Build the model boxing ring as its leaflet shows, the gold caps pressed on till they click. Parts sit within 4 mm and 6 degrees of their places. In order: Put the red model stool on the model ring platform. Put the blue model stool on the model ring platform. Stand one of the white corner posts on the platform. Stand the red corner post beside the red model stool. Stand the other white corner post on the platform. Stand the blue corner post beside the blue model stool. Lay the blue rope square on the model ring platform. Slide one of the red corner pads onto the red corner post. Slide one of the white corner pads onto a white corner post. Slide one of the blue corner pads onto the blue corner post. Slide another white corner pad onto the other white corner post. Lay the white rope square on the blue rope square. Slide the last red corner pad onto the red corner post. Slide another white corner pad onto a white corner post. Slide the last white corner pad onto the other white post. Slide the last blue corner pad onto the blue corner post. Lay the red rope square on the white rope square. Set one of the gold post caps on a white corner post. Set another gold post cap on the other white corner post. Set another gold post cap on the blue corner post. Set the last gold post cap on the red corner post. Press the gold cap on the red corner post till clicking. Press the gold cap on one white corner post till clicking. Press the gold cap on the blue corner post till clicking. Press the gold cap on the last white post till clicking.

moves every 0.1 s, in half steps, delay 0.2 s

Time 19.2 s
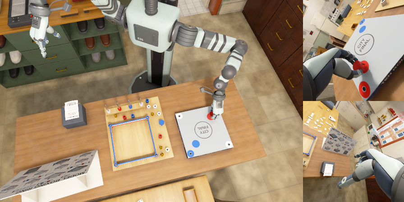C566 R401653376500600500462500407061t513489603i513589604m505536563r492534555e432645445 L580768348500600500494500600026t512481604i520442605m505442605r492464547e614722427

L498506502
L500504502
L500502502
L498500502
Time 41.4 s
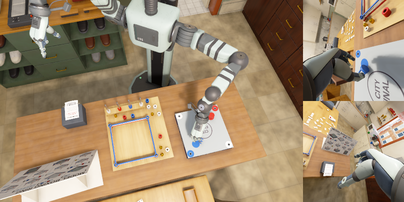C566 R400653376500600500462500407061t513489603i513589604m505536563r492534555e432645445 L554762315527595485548500588031t513491604i513431605m505463562r492466555e599703392

L489508508482500467500
L489510508484500468500
L490510510484500470500e465498468
L489508508485500476500e468504469
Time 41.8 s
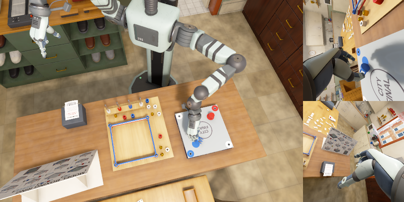C566 R401653376500600500462500407061t513489603i513589604m505536563r492534555e432645445 L553764316549583473548500588031t513491604i513431605m505463562r492466555e595701388

L491506508491500483500e470500473
L495504505494500489500
hold
hold
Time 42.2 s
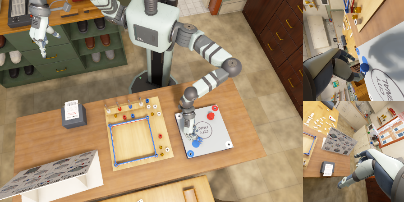C566 R401653376500600500462500407061t513489603i513589604m505536563r492534555e432645445 L551765317562571466548500588031t513491604i513431605m505463562r492466555e588700381

hold
L504506499500502500500
L509512496502504502500
L511514496502504502500
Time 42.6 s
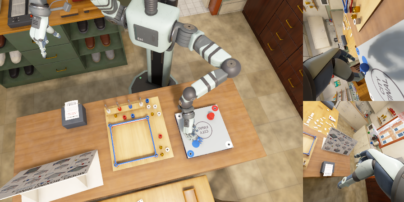C566 R401653376500600500462500407061t513489603i513589604m505536563r492534555e432645445 L551766317562571466548500588031t513491604i513431605m505463562r492466555e587700381

L511510496
L515516493
L519520492
L517518493
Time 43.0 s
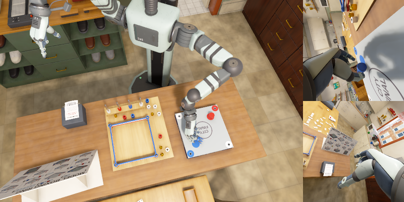C566 R401653376500600500462500407061t513489603i513589604m505536563r492534555e432645445 L554769315561572465550499587031t513491604i513431605m505463562r492466555e591703384

L511512496
hold
hold
hold
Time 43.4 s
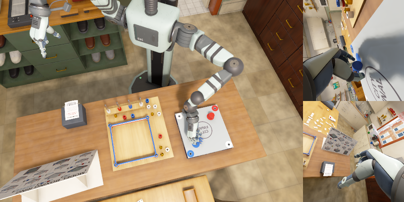C566 R401653376500600500462500407061t513489603i513589604m505536563r492534555e432645445 L557773313561572465550499587031t513491604i513431605m505463562r492466555e592704385

hold
L498498500t500498500i500502500
Lt500494500i500505500
L498498500t500491500i500509500
Lt500489500i500511500
Lt500498500i500503500
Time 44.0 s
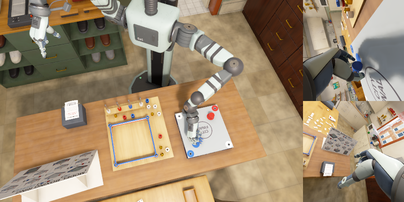C566 R401653376500600500462500407061t513489603i513589604m505536563r492534555e432645445 L557773313561572465550500587027t513488604i513434605m505463562r492466555e592704385

Lt500494499i501507499m500500499r500500499
Lt501490498i502510497m500500497r500500497
Lt501489498
Lt501489498i501511498m500500497
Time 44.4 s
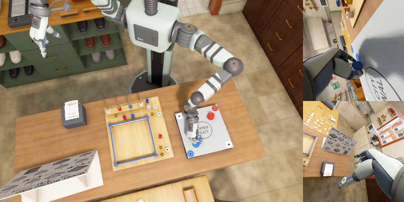C566 R401653376500600500462500407061t513489603i513589604m505536563r492534555e432645445 L557773313561572465550500587018t513482604i513440605m505463562r492466555e592704385

L498496502i501510498m500500497r500500498
L498486502r500500498
L498472502m500500497r500500498
L501454504501500504500
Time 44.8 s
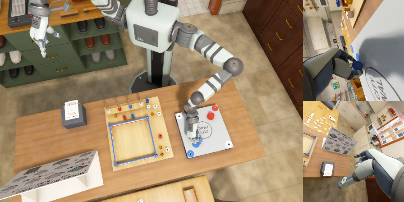C566 R401653376500600500462500407061t513489603i513589604m505536563r492534555e432645445 L557772313561572465550499587016t513481604i513442605m505463558r492466552e592704385

L500442502504500509500m500500498r500500498
L502446502509500517500m500500498
L502458502515498524500
L504474499517498527500m500499498r500499498
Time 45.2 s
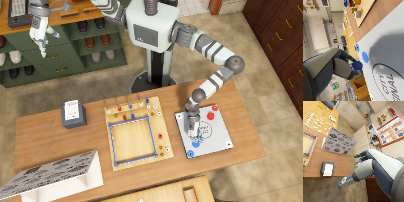C566 R401653376500600500462500407061t513489603i513589604m505536563r492534555e432645445 L557763313557575467550500586016t513481604i513442605m505463555r492466550e595701388

L504482499518498531500
L504492499518500533500
L504496499518500533500
L504500499518500533500r500499499
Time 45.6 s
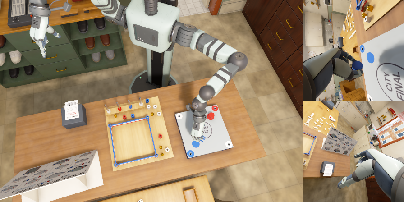C566 R401653376500600500462500407061t513489603i513589604m505536563r492534555e432645445 L557759313540589478549500587017t513481604i513442605m505462553r492465548e598701392

L504500499518500533500
L504502499518498533500
L504502501518498533500
L504502501518500533500
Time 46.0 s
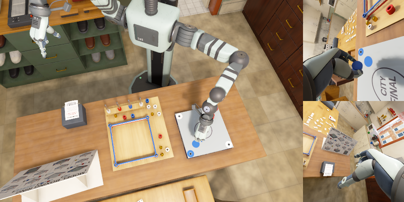C566 R401653376500600500462500407061t513489603i513589604m505536563r492534555e432645445 L557759312520597489550500587017t513481604i513442605m505462553r492464547e600702393

L504502501518500533500
L504504501518500533500
L504504499518498533500
L504504499518498533500
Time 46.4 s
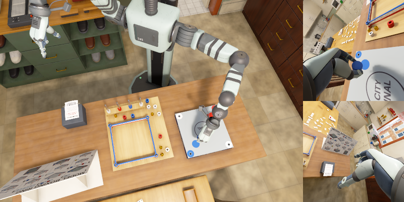C566 R401653376500600500462500407061t513489603i513589604m505536563r492534555e432645445 L558760313493600504549500587017t513481604i513442605m505462553r492464547e600703393

L504506499518500533500
L504506501518500533500
L504506501518498533500
L504508501517498534500
